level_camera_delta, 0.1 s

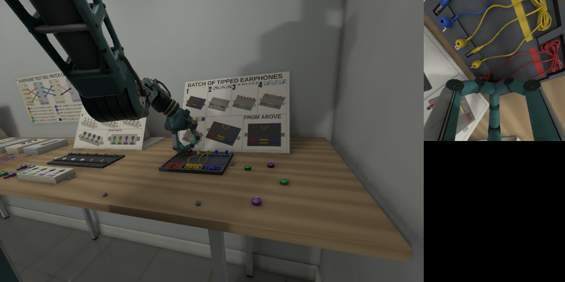R -122 232 656, 4 99 13, -98 7 -20, 0, tips 0 -8 136, 7 4 137, -7 4 137. Base. Camera 255, -3 30 95, 100 10 0

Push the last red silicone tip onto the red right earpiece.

R502509501504500499500t500501499i497499498m503498498 B500500500
